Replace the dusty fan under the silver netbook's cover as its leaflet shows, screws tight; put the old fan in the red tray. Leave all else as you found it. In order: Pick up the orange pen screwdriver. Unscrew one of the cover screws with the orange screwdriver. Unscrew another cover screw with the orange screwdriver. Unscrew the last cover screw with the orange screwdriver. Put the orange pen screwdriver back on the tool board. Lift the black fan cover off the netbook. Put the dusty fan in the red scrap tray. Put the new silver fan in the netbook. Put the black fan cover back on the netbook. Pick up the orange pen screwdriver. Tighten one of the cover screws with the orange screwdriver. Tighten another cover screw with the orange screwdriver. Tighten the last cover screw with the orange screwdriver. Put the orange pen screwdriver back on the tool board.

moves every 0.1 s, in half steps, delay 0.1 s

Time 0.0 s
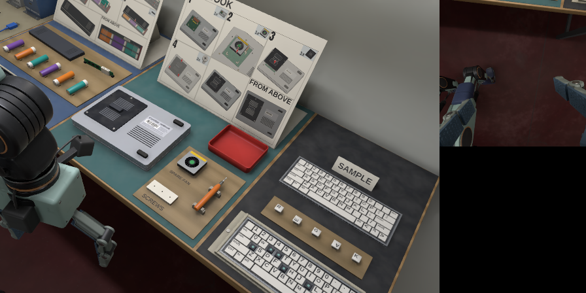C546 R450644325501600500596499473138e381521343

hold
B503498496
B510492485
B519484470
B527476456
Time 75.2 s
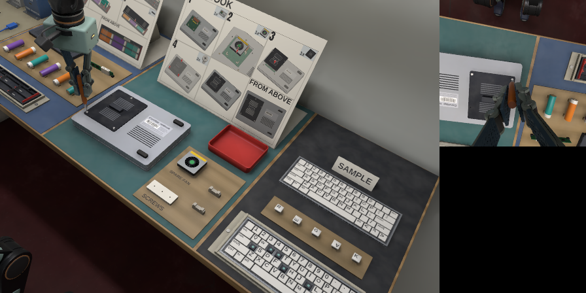C546 R428657440500600499401500515011e382527397

R497508500500384503500
R497508500500380503500
R497508497501380501500
R497508497501382501500
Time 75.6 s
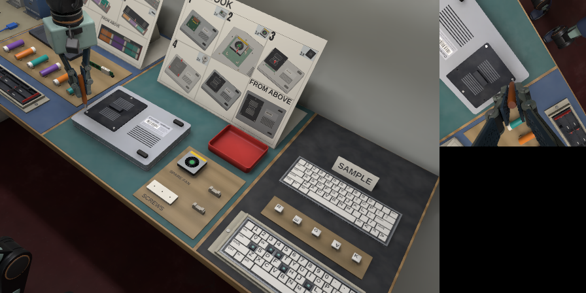C546 R427657441500600499424499435011e388525393

R497508497500382500500
R499508496499380501500
R500508497500380503500
R502508496500380503500
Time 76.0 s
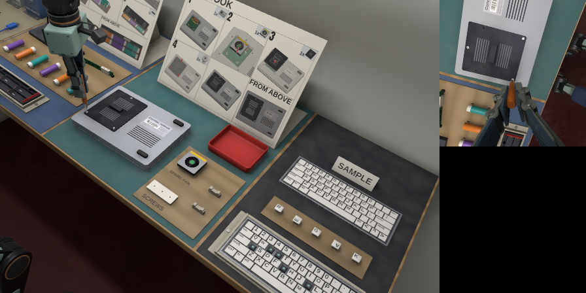C546 R427657440502600499503499400011e394523389

R502508496499380501500
R503508497499382501500
R503506497499382501500
R503506497501382501500
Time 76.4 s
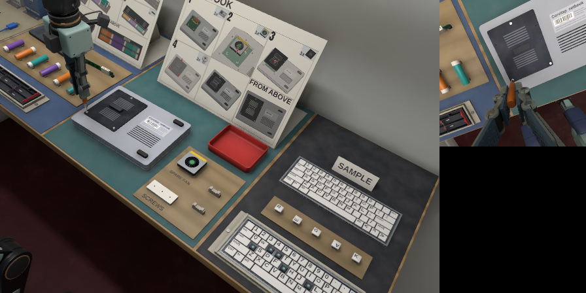C546 R427657439501600500580499440011e401523386

R503506497501380501500
R501506499500382500500
R503506500499382501500
R503506500499382501500
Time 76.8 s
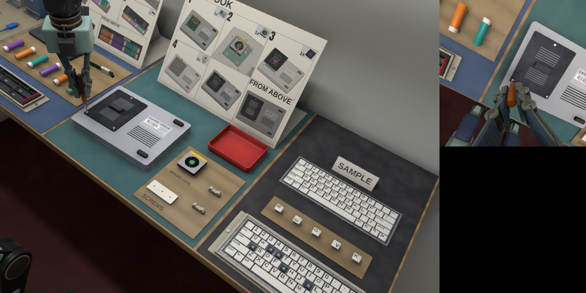C546 R428657439501600501597499524011e408523382

R503506500500382500500
R503506500500380500500
R503506503500380500500
R503506503501380501500
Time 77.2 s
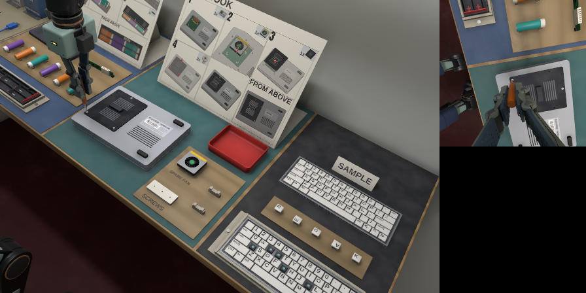C546 R428657439500600500542500591011e415524379

R501506504501382501500
R501506504501382501500
R501506504501380501500
R500504503501388501500
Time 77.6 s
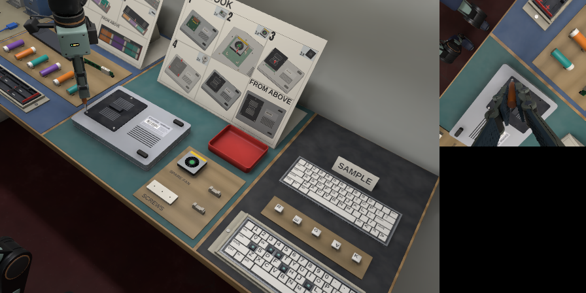C546 R428657440499600500466500594011e424527376

R500496503501432501500
R499486501501482499500
R500486500501544499500
R500494497500594500500
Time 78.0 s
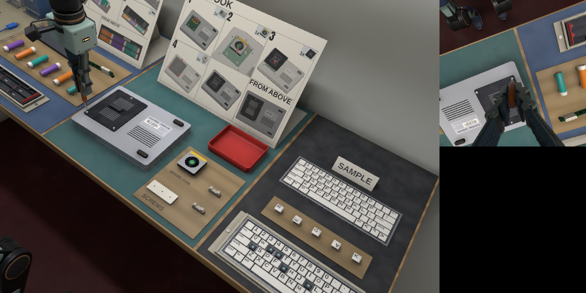C546 R428655440499600500427500569011e428529374

R502500496499614501500
R500500497499616499500
R500500497499616499500
R499500499499616499500
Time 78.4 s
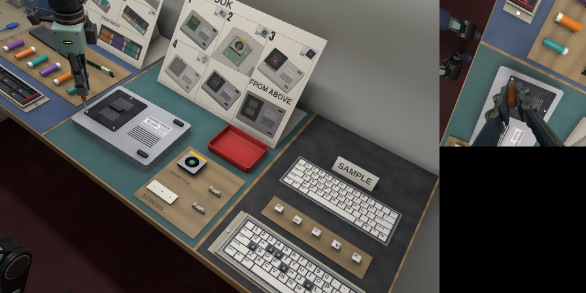C546 R428655440499600500504500600011e420525376

R499500499500618497500
R497500497500618497500
R497500497501618499500
R499502499500618500500
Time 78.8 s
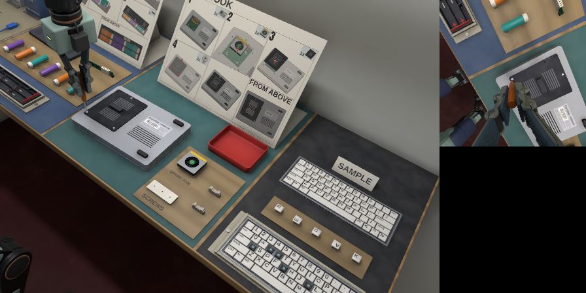C546 R428655439501600501580499560011e412523379

R497502500500618500500
R496500501499618499500
R497500500499618499500
R499500501500616500500
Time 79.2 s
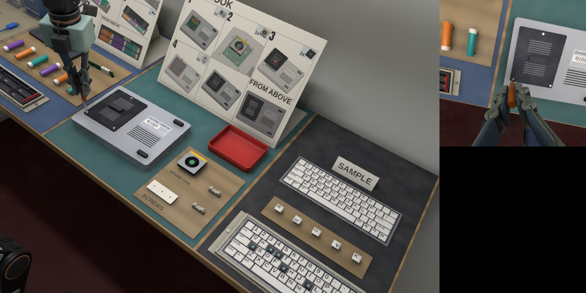C546 R427655439501600500597499474011e405522382

R499500501500616500500
R499500501500618497500
R497500503500618497500
R498500504500616500500
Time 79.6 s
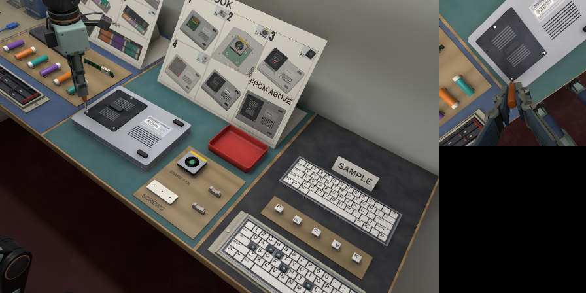C546 R427655440501600500541499409011e399522385

R500500503500616500500
R501502501499616499500
R501500501500618497500
R503500503500618497500
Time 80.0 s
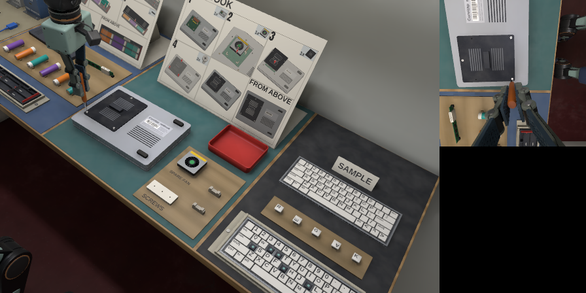C546 R427655440501600499455499411011e393523389

R501500501500618500500
R501502501500618500500
R503502500499618499500
R503500500499608499500
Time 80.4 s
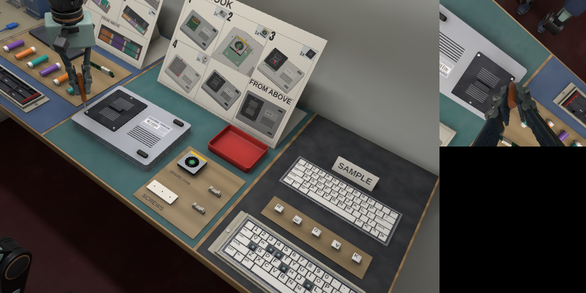C546 R428656440499600499402499480011e387525393

R503500500501568499500
R501500499501524499500
R500500500500504500500
R500500500
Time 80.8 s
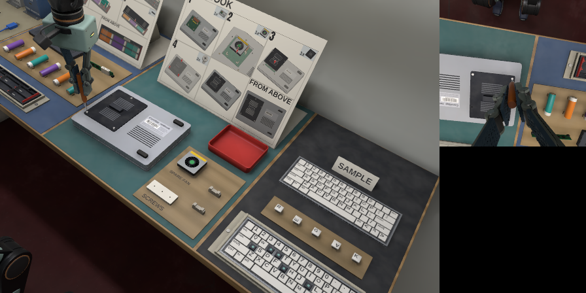C546 R428655440500600500402500521011e383526395

hold
R500502500
R500506500
R500510500
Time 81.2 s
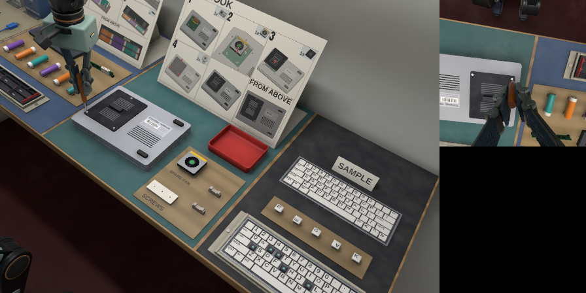C546 R428656440499600499402499521011e383526395

R499512499500492500500
R497508500500452500500
R497508500499406501500
R497508500499384501500
